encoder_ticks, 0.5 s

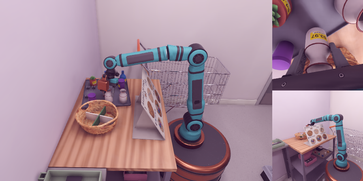R joints -25 6 97 18 73 -78, 639 346 939, -5 31 -95, -99 -15 0, 53. Base. Camera 50 1181 1692, 34 -74 -58, -90 -43 3
1761,2111,3149,2254,2880,1163,53,0,0,2048

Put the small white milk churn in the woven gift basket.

1725,2110,3041,2246,2985,1194,48,0,0,2048
